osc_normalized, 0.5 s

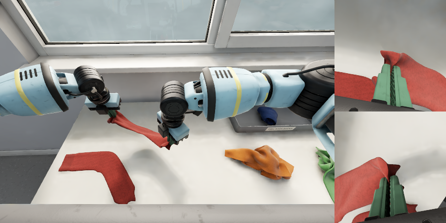R 409 -15 938, 0 1 -100, -82 -57 0, 3. L 536 238 939, 20 2 -98, 4 -100 -1, 3. Base. Head 0 48. Camera 156 0 1379, 67 0 -74, 0 -100 0

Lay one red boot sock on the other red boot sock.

[0.000, 0.000, 0.000, 0.000, 0.000, 0.000, 1.00, 0.000, 0.000, 0.000, 0.000, 0.000, 0.000, 1.00, -0.248, 0.518, -0.006, 0.000, 0.000]
